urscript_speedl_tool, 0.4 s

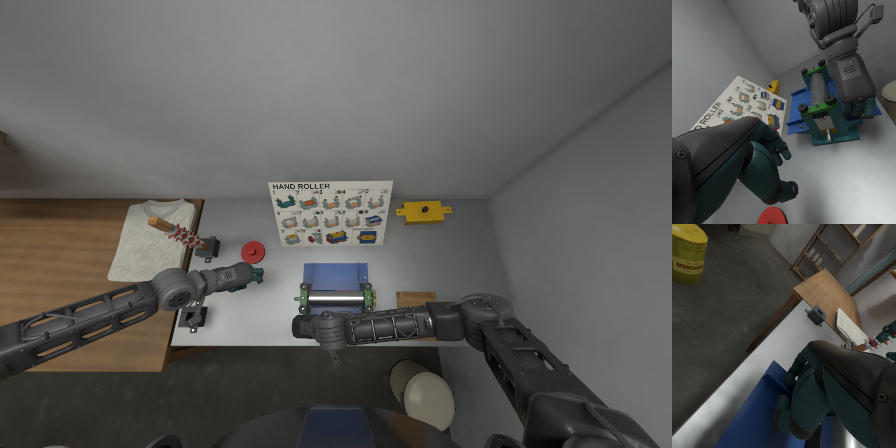R -86 837 -42, 13 98 13, -99 14 -6, 7, tips 18 31 106, 18 62 107, 6 43 71, -10 40 63. L -268 726 85, 1 100 0, -88 1 -47, 31, tips 16 -24 124, 24 -70 125, 6 -70 125, -10 -40 66. Base. Head 0 69. Camera 1722, 0 93 36, 100 0 0

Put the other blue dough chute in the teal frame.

speedl(in_tool([-0.002, -0.002, -0.014, 0.00, 0.00, 0.00]), a=5) # right
rq_move(236) # right
set_thumb([0.000, 0.000, 0.000]) # right
set_index([0.000, 0.000, 0.000]) # right
set_middle([0.000, -0.001, 0.002]) # right
set_ring([0.000, 0.000, 0.003]) # right
speedl(in_tool([0.000, 0.000, 0.000, 0.00, 0.00, 0.00]), a=5) # left
rq_move(173) # left
set_thumb([0.000, 0.000, 0.000]) # left
set_index([0.000, 0.000, 0.000]) # left
set_middle([0.000, 0.000, 0.000]) # left
set_ring([0.000, 0.000, 0.000]) # left
set_base([0.000, 0.000, 0.000])
set_head([0.00, 0.00])
